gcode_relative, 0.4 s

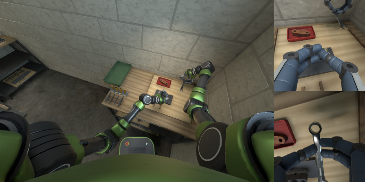R 649 -466 143, 5 -2 -100, -50 -87 -1, 3, tips 0 -12 129, 12 8 131, -12 9 130. L 498 -243 172, 67 -57 -47, -65 -76 0, 0, tips 0 5 145, 12 -4 146, -12 -5 146. Base. Head 0 58. Camera 104 -3 848, 53 0 -85, 0 -100 0

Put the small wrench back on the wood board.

T1 G91 G1 X-4.7 Y-28.9 Z-14.6 A0.2 B-0.1 C3.0 S0.0
T2 G91 G1 X-0.3 Y0.7 Z-0.1 A0.0 B0.0 C0.0 S0.5
